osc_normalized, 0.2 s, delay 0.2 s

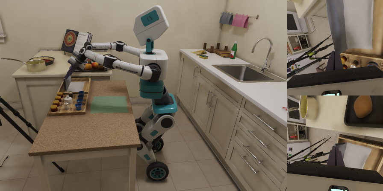R 762 -212 154, 64 9 -76, -76 -11 -64, 2. L 730 24 154, 64 9 -77, -76 -10 -64, 2. Base. Camera 179 1539 744, -5 -90 -44, -100 3 4

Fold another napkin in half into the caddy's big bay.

[-0.045, -0.007, -0.042, 0.000, 0.000, 0.000, 1.00, -0.044, -0.009, -0.039, 0.000, 0.000, 0.000, 1.00, 0.000, 0.000, 0.000]
